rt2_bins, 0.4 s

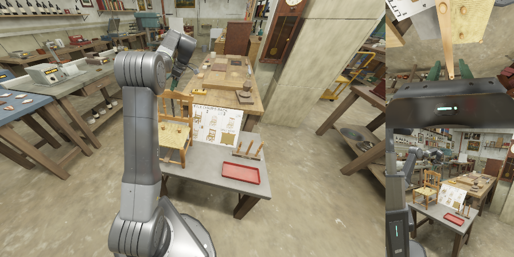R 493 -465 494, 33 22 -92, -55 84 0, 45. Base. Head -43 42. Camera -107 -59 816, 54 -50 -67, -68 -73 0

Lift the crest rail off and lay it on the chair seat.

0 133 131 114 128 128 128 151 128 128 128 128 128
